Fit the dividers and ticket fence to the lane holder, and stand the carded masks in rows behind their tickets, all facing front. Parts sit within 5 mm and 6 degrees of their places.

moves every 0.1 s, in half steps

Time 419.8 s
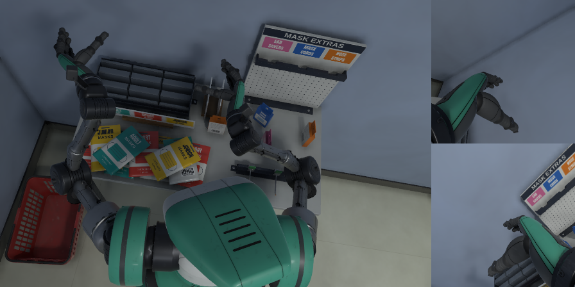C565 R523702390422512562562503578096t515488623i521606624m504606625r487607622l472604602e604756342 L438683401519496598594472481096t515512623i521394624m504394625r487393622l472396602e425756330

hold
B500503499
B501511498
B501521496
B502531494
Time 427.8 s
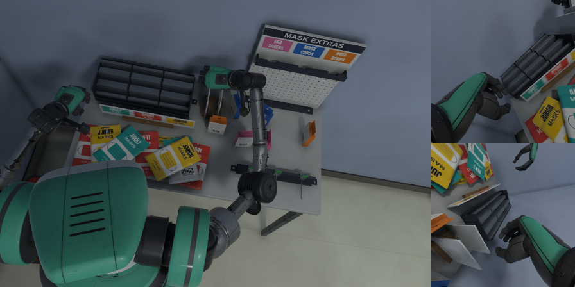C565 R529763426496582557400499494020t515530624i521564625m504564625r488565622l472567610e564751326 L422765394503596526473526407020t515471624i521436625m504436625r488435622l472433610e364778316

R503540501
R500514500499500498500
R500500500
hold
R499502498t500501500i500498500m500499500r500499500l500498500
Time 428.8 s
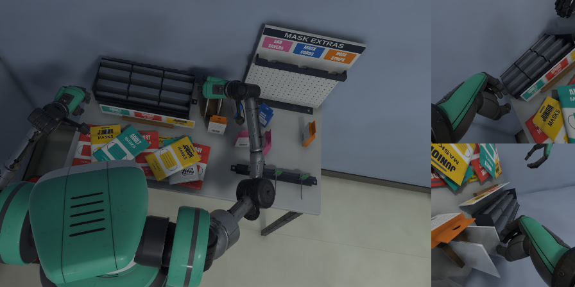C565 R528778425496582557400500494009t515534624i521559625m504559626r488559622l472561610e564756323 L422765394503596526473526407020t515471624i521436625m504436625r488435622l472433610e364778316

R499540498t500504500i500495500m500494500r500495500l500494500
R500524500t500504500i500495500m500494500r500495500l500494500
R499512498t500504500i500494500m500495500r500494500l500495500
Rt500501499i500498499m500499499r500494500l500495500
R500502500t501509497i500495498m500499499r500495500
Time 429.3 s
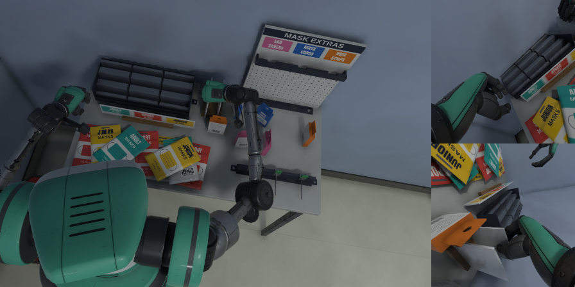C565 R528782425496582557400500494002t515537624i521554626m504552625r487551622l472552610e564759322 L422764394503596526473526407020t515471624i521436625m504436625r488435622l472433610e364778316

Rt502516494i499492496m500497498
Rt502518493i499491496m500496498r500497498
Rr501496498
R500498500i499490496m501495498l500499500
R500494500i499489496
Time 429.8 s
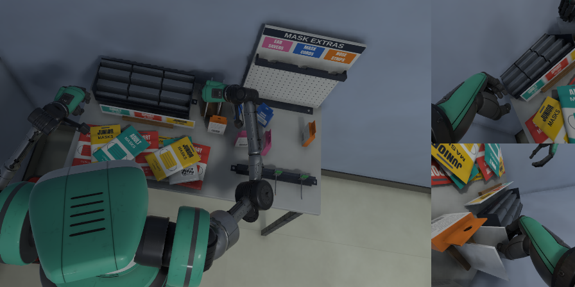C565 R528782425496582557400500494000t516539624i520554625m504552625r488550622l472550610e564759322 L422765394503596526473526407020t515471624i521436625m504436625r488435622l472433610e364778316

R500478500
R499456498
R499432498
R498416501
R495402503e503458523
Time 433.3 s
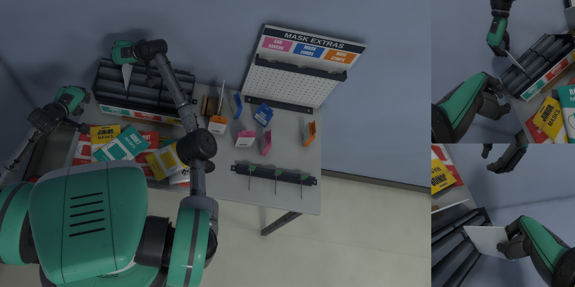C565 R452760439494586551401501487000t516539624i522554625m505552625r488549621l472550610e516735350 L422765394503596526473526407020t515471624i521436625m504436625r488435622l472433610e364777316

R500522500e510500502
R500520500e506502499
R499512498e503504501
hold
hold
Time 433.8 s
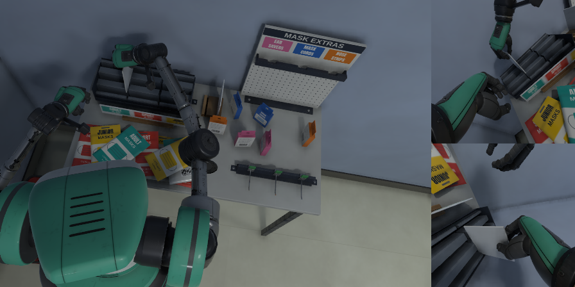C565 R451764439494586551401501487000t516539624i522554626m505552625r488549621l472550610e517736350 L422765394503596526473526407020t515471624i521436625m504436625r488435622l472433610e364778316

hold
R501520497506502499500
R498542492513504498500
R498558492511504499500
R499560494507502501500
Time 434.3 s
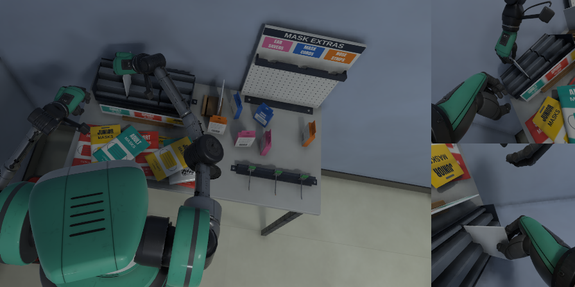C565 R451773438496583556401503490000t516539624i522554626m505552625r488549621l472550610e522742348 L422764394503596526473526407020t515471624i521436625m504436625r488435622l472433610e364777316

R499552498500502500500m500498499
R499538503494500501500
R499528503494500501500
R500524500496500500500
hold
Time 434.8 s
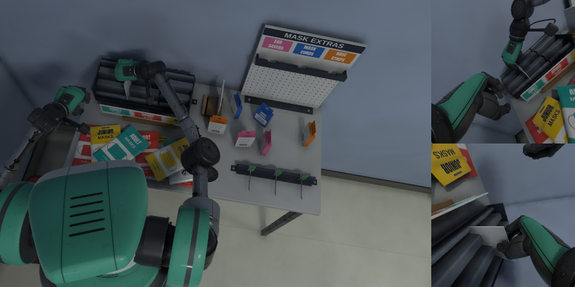C565 R451782439496584553400502490000t516539624i522554626m504552625r488549621l472550610e520746347 L422764394503596526473526407020t515471624i521436625m504436625r488435622l472433610e364777316

R502502499
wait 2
R500500500t500512496i499491497
R500502500t500504499i500497499m500499500r500499500
R500500500t500499500i500501500m500501500r500501500l500501500
Rt500499500m500502500r500502500l500502500
R500498500t500499500i500502500m500502500r500502500l500503500
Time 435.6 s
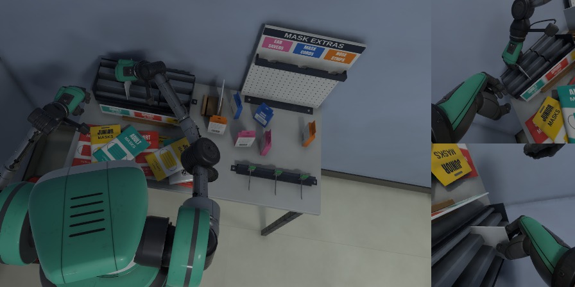C565 R451783439496584553400502490002t516537624i522555626m504553625r487550621l472551610e519746347 L422764394503596526473526407020t515471624i521436625m504436625r488435622l472433610e364777316

R500490500t500498500i500502500m500503500r500503500l500503500
R500468500t500494500i500507500m500507500r500507500l500507500
R502446499t499492500i500508500m500509500r500513500l500510500
R512430496t499495500l500513500
R527426495m500504500l500509500e531470504
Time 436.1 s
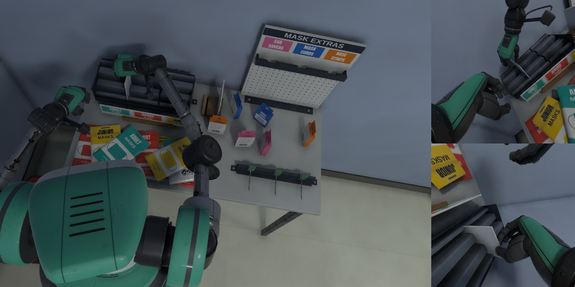C565 R452772438496584554400502490018t515530624i522564626m504563625r487563621l472563610e521743348 L422764394503596526473526407020t515471624i521436625m504436625r488435622l472433610e364777316

R560452489501500502500
R593482484501502502500i499500499
R610498482
R610500482
R610502482500500500500
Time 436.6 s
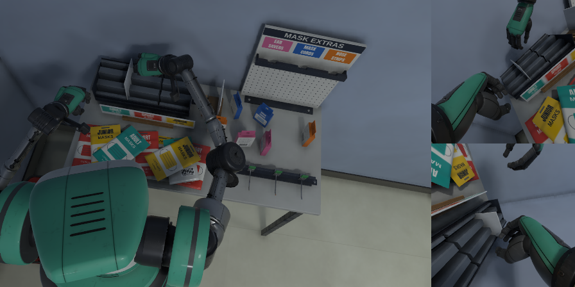C565 R475766435496584554400501491020t515530624i521564625m504564625r487565622l472567610e541745344 L422764394503596526473526407020t515471624i521436625m504436625r488435622l472433610e364778316

R609502480e573510462
R609500480501502502500e570506462
R610500482
R610500482500502500500
R610502482
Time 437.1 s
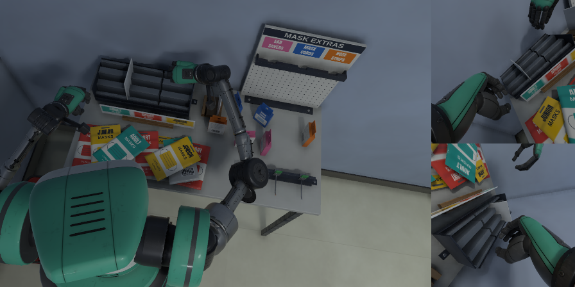C565 R505766430496583556400500493020t515530624i521564625m504564625r487565622l472567610e558747333 L422764394503596526473526407020t515471624i521436625m504436625r488435622l472433610e364778316

R609500480502500499500
R609500480
R609500480500502500500
R604502483500502500500e534490466
R579514487
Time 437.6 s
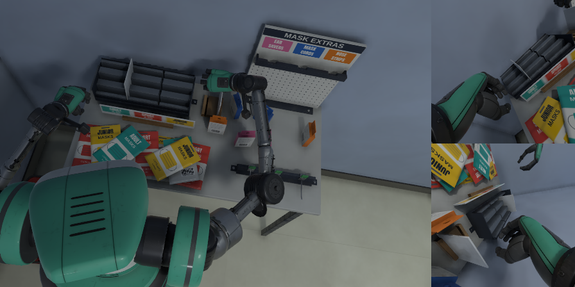C565 R534766425496582557400500493020t515530624i521564625m504564625r487565622l472567610e569746323 L422764394503596526473526407020t515471624i521436625m504436625r488435622l472433610e364778316

R552526491500500500500
R525522496
hold
hold
hold
hold
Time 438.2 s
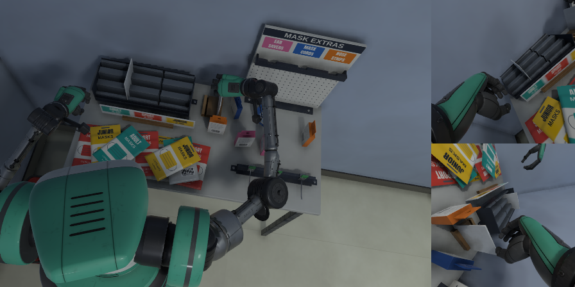C565 R541770424496582557400500493020t515530624i521564625m504564625r487565622l472567610e571747321 L422764394503596526473526407020t515471624i521436625m504436625r488435622l472433610e364778316

R499514498t500501500i500499500m500499500r500499500l500498500
R496530497t500503499i500500501r500495500l500495500
R496538497501500502500t501509498i500497500m500498500
R497538499t500504500i500497500m500496500l500495500
R499538498t500501501i500495500m500496500r500495500l500494500
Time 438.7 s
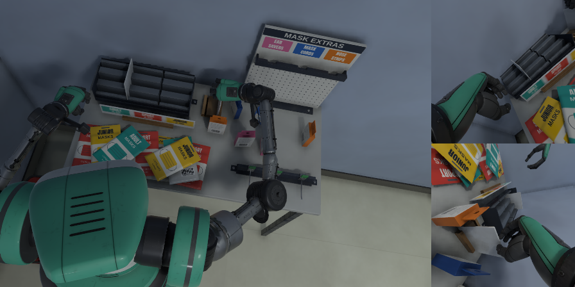C565 R540777423495582557400499493011t516536623i521562625m504562625r487560622l472562610e571750319 L422765394503596526473526407020t515471624i521436625m504436625r488435622l472433610e364778316

R499532498t499500501i500496500m500496500r500495500l501494500
R500520500t500502500i500495500m500496500r500495500l501493499
R500510500t500504500i500495500m500496500r500495500
Rt500504500i500495500m500495500r500496500l500497500
Rt500504500i500495500m500495500r500497500
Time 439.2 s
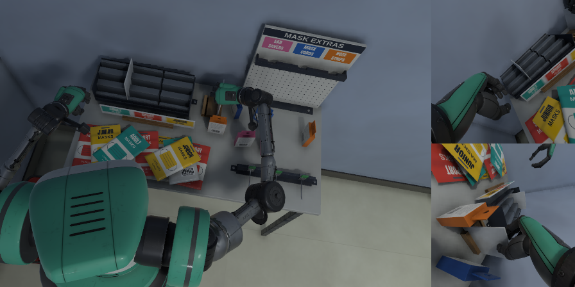C565 R540782423495582557400499493003t515537624i521555626m504555625r487552622l473553609e570752319 L422764394503596526473526407020t515471624i521436625m504436625r488435622l472433610e364778316

Rt500499500i500499500m500495500
Rt501507498i500496498m500500499r500498500l500498500
Rt501515495i500493497m500500499
R500498500t502520492i499490496m500499498
R500492500t502517493m500497498r501496498
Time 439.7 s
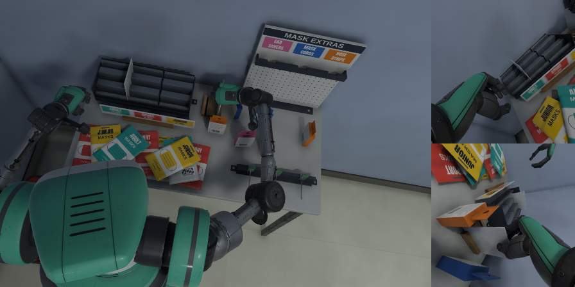C565 R540782423495582557400499493000t515540624i521555626m504553625r487551622l472551609e570752319 L422765394503596526473526407020t515471624i521436625m504436625r488435622l472433610e364778316

R500476500t501517494i499488496m500495498l500499500
R500458500t501516494
R499438498m500496498
R499424498t501517493r500498499
R499410498e505462513
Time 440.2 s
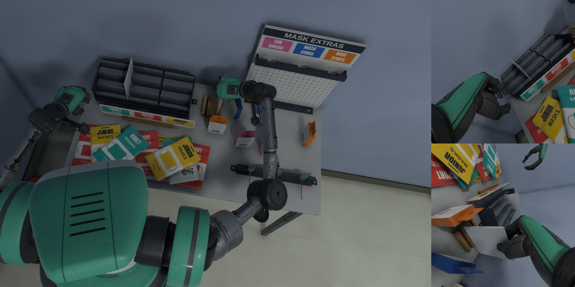C565 R540770423495582557400499493000t516539624i521554626m504552624r488550621l472550609e571748320 L422764394503596526473526407020t515471624i521436625m504436625r488435622l472433610e364778316

R492404502e500458518
R463422508
R430452513
R408476518
R399490518
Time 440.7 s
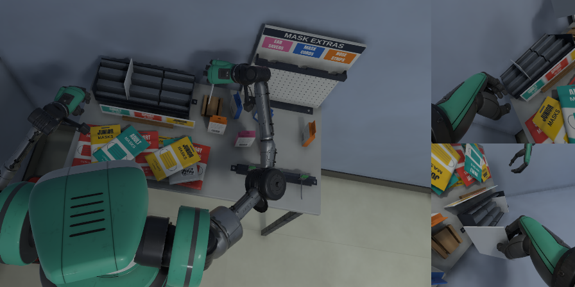C565 R527753426496582557400499493000t516539624i521554626m504552624r487550621l472550609e567742327 L422765394503597526473526407020t515471624i521436625m504436625r488435622l472433610e364777316

R396498517
R398498516i499488495m500498499
R399498518e461494534
R397498519
R399498518
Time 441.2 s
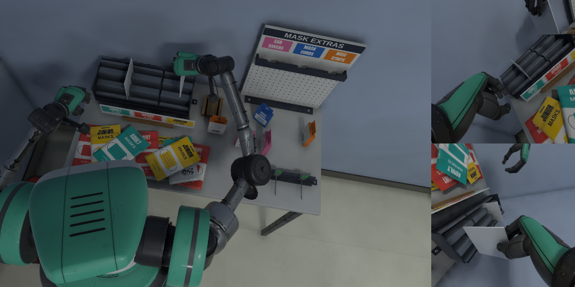C565 R500753431496582557400500493000t516539624i522554626m504553624r487550622l472550609e556741337 L422765394503596526473526407020t515471624i521436625m504436625r488435622l472433610e364778316

R403500516
R423508513
R446516508
R475512504
hold
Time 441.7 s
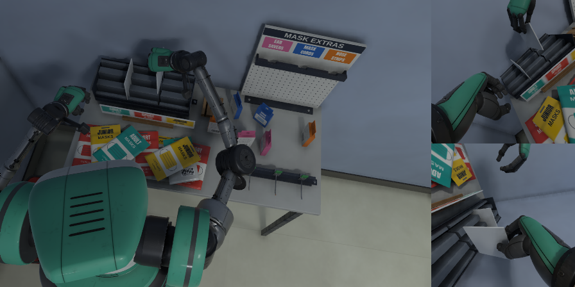C565 R482755434496582557400500493000t516539624i522554626m504553624r487550622l472550609e546741342 L422765394503596526473526407020t515471624i521436625m504436625r488435622l472433610e364778316

hold
hold
R499502503498500501500
R500504504494500501500
R501504506492500502500
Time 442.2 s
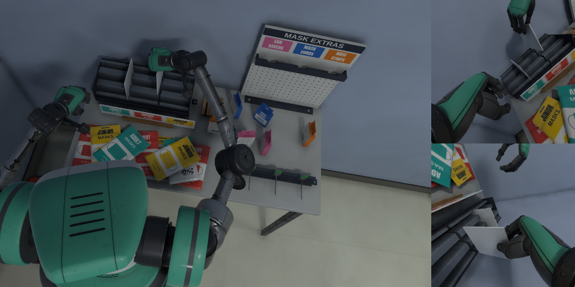C565 R482756434496583555400499493000t516539624i522554626m504553624r487550622l472550609e545741343 L422765394503596526473526407020t515471624i521436625m504436625r488435622l472433610e364778316

R501506506492500502500
R502510504494500501500
R501514502496500502500
R501518502
R501522502t500517493r501497499
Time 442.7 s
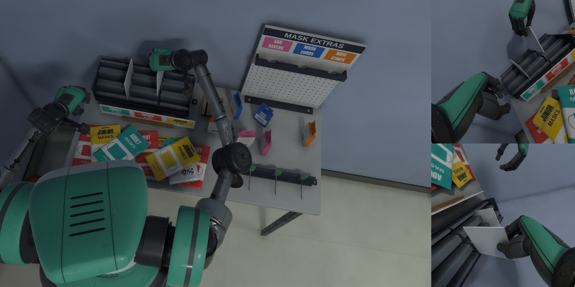C565 R482760435494586551400497493000t516539624i522554626m504553624r487550622l472550609e543741343 L422765394503596526473526407020t515471624i521436625m504436625r488435622l472433610e364778316

R502524499
R501522497
R500512500
hold
hold
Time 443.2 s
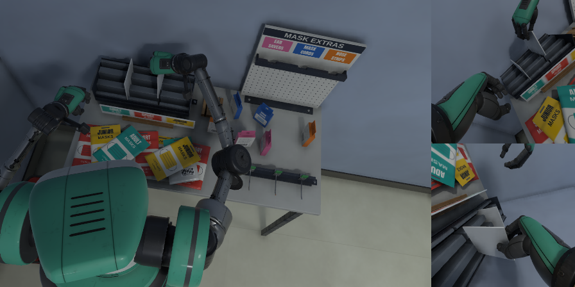C565 R482764435494586551400497493000t515539624i522554626m504553624r488550622l472550609e543744343 L422765394503596526473526407020t515471624i521436625m504436625r488435622l472433610e364778316

hold
R499518494507500496500
R497540490513502495500
R497556490513500495500e522532477
R499558494510500497500e515526481
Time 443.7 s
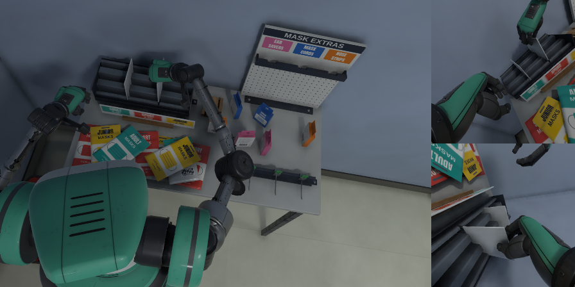C565 R482773434497581558400501494000t515539624i522554626m504553624r488550622l472550609e546748340 L422764394503596526473526407020t515471624i521436625m504436625r488435622l472433610e364778316

R499552498500500500500
R501542502494500501500
R499530503494500501500t499517493i498487494m501498500
R501522502496500500500
R500512500
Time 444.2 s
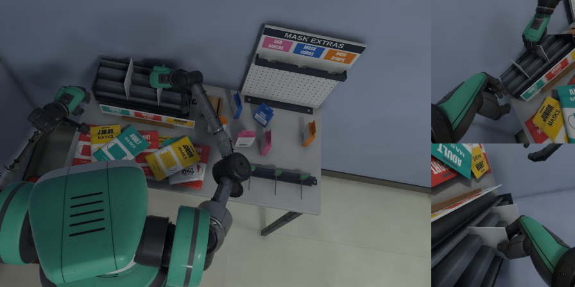C565 R482782434497583555400500494000t514539624i520554625m504553625r488550622l472550609e545752339 L422765394503597526473526407020t515471624i521436625m504436625r488435622l472433610e364777316

hold
Rt501517493i500488495m500499499r500496498
hold
Rt501513495i500491496r501497499
Rt500505499i500497499m500499500r501499500
R500504500t500499500i500501500m500500501r500501500l500501500
Rt500499500i500501500m500501500r500502500l500502500
R500500500t500498500i500502500m500502500r500502500l500503500
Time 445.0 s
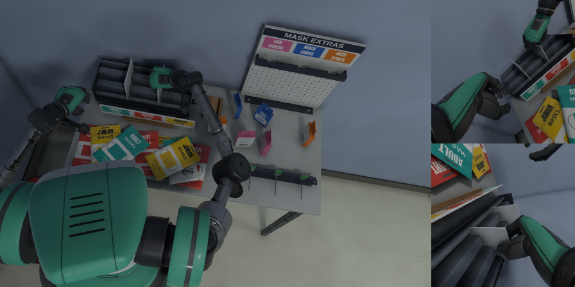C565 R482783434497583555400500494003t514537624i520556626m504554625r487551622l472551609e545752339 L422765394503596526473526407020t515471624i521436625m504436625r488435622l472433610e364777316

R500496500t500498500i500502500m500503500r500503500l500503500
R500490500t500495500i500506500m500507500r500507500l500505500
R502470499t501493500i500508500m500509500r500513500l501510500
R501448497i501506500r500510500l500509500 L504500500
R503432492l500507500 L522504504
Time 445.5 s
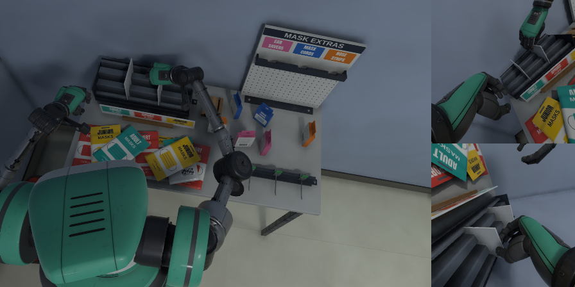C565 R482775434497583555400500494019t515530624i520564625m504564625r487564622l473562609e545750340 L423765394503596526473526407020t515471624i521436625m504436625r488435622l472433610e364777316

R507430483498502501500l500505500 L543508509
R524454454494504501500l500504500 L568512514
R538488424487508502500 L588516518
R546506411487508500500e575510448 L596516520499500498500
R545510409487508500500 L595516519
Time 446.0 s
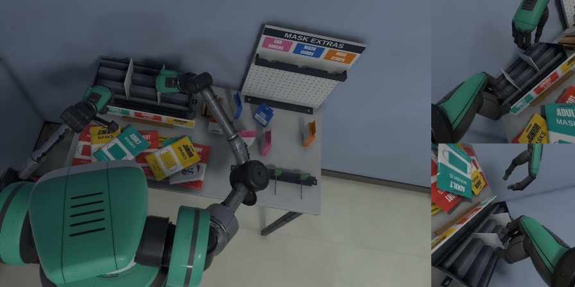C565 R490768417500587549400500499020t515529624i521564625m504564626r487565622l473567609e558749333 L444769399503597525474525407020t515471624i521436625m504436625r488435622l472433610e376779327

R545512407485508501500 L593516519
R542510406485508501500 L593516519
R545510407485508501500 L593516519500502500500
R545512407485508501500 L593520519
R545512409487508500500 L586532519
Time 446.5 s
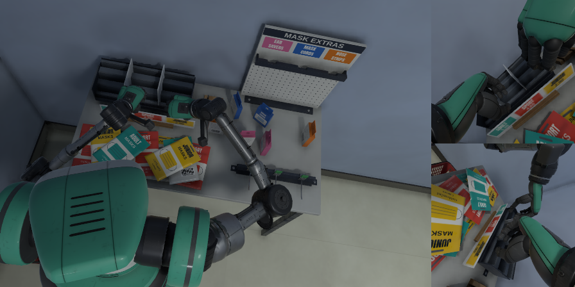C565 R502771392502592538400499507020t515529624i521564625m504564626r487565622l473567609e574749315 L469775404503597524473524407020t515471624i521436625m504436625r488435622l472433610e396780337

R542510411487508500500 L571546515
R535508424487506500500 L543552509
R526506442489504501500e531470446 L518550504
R515504468 L501532502
L498512501
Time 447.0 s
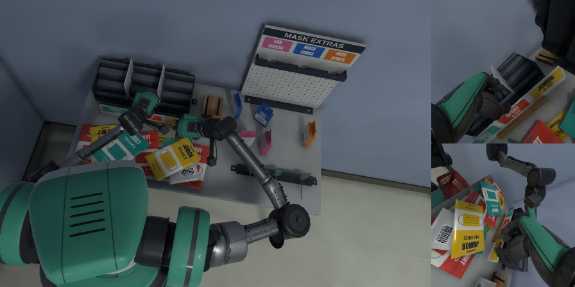C565 R510773376503595531401500512020t515529624i521564625m504564626r487565622l473567609e584743299 L477785406503597525473525407020t515471624i521436625m504436625r488435622l472433610e401782335

L498502501
hold
L498502501t500499500i500502500m500501500r500502500l500502500
L498514501t500496499i500502499m500502499
L496528502503500501500t500499500i500502500m500502500r500502500l500503500
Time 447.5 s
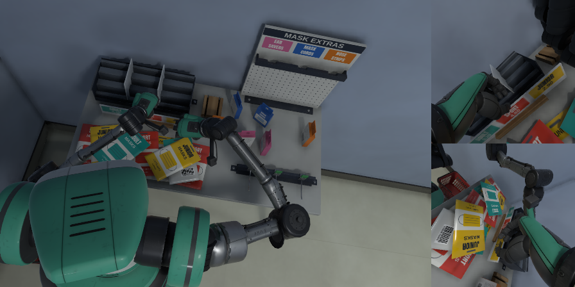C565 R510773377503595531401500512020t515529624i521564625m504564626r487565622l473567609e584743299 L476788406504597525473525407016t515468624i521437625m504437625r488437622l472434610e401782334

L496538502t500497500i500504500m500505500r500505500l500506500e483506489
L498542501r500505500l500506500
L498538501t500497500i500505500m500505500r500505500l500506500
L500532500502500499500t500497500i500504500m500505500r500505500l500506500
L500522500t500497500i500505500m500505500r500505500l500506500
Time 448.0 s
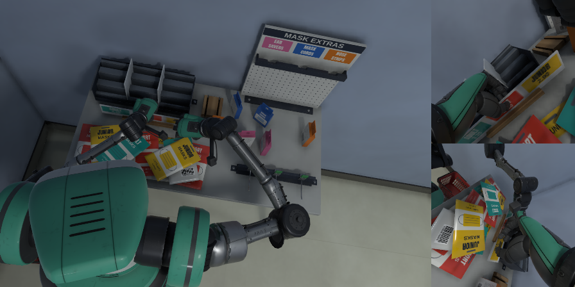C565 R510773377503595531401500512020t515529624i521564625m504564626r487565622l473567609e584743299 L476798406503596526473526407006t515465624i521443625m504445625r488444622l472444610e398784331

L500510500t500497500i500505500m500505500r500506500
Lt500496500i500505500m500504500
Lt500498499i500502499m500501499r500505500l501503500
Lt501490496i499505497m500502498
Lt502482493i499509496m500503498
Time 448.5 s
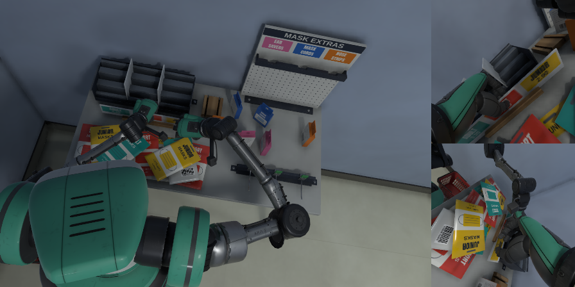C565 R510773377503595531401500512020t515529624i521564625m504564626r487565622l473567609e584743299 L476798407503596526473526407000t515462623i521446625m504448625r487450622l473449610e398784330

Ri500501500 Lt502480493i499510496m500504498r501503498
Rt500493502i500511501m499505501r500501500 Lt502482493m500505498r501504498
Rt498472502i501530499m499522501r500512501l499505500 Li500511496r501505498l500501499
Rt499454494i500547491m499540496r499530499l497520499 Lr501504498
Rt500447482i500548484m500551487r500549492l496538491 Lr501504498
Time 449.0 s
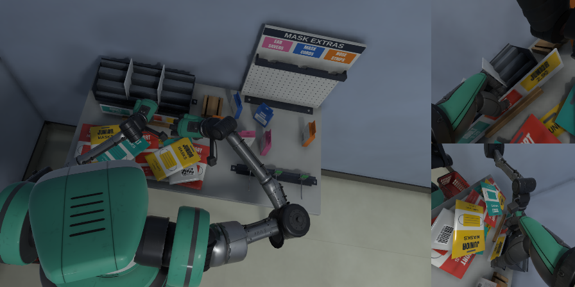C565 R510773377503595531401500512092t514493624i521604622m503596625r487587622l470581609e584743299 L476798407504596526473526407000t516462623i522447625m503449625r488451622l473450609e398784330

Rt500462481m501541484r500550484l495545480 Lt501482493
Rt499481487i500518488r501532486l499532481
Rt501494494i500508494m500511492l502516486
Rr500506495l503506493
Rl501504495 L500496500
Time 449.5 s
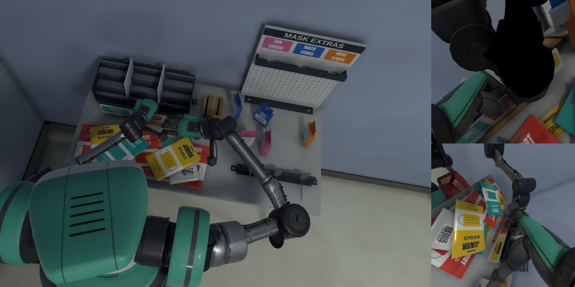C565 R510773377503595531401500512096t515464607i521629607m504630608r487629606l470621589e584743299 L476798407504596526473526407000t516462624i522447625m503449625r488451622l473450609e398784330

L499478498
Rl499504496 L498460501
L487462518494500501500
Rl499503497 L475474535487502502500
L467488544486504503500
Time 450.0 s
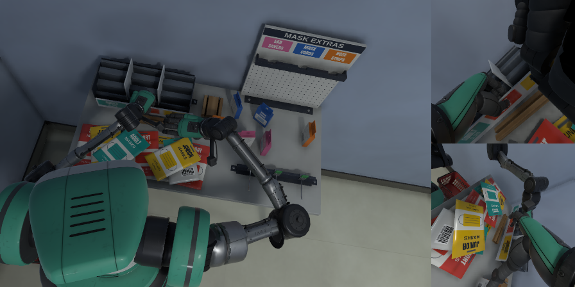C565 R510773377503595531401500512096t515464607i521630607m504630608r487631605l469625584e584743299 L472791411503598521472521406000t516462624i522447625m503449625r488452622l473450609e398781335

L467496544486504503500
L478500527
L491498509497500499500
hold
Lt500482493i498512495
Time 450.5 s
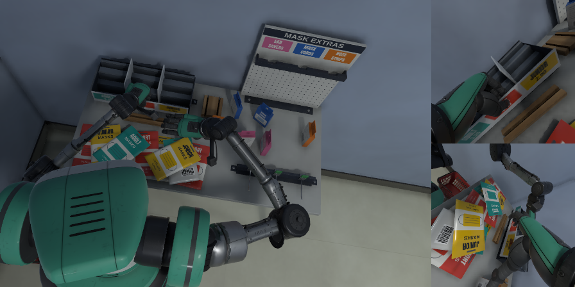C565 R510773377503595531401500512096t515464607i521630607m504630608r487631605l470624585e584743299 L469791416503599515470515406000t516462624i522447625m503449625r488452622l473450609e398779338

R501502497t500502503i500497503m500497503r500497503l501497504 L500500500
R507516483498504501500t500508507i500492507m500492507r500491507l502492508 L496508506500496500500
R511528469496510502500t500512510i500488510m500488510r500487510l502489511 L493514513500494500500
R501526472494520505500t500511507i500488509m500488509r500488509l501490509 L497510515502494499500
R485520480490530507500t500508504i500491506m500489507r500490507l500495504 L500504513502494499500
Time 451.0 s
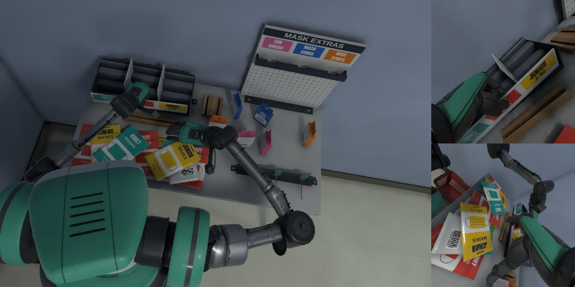C565 R511778371504596527403498523096t515476617i521616618m504617619r487617616l472611598e586741293 L468794419503599516474516405000t516462624i521447625m503449625r488452621l473450609e398779338

R477516487488534508500t500504502i500494504m500495503r500495503 L506502508
R477514490487534509500t500503502i500496502m500497502r500497502 L513500503500500500500
R477514490487534509500t500503502 L510498506500504500500
R477516487488536508500t500499500i500496502m500497502 L505498513500508500500
R477516487488536508500t500495497i500500501m500499500 L498500514500508500500
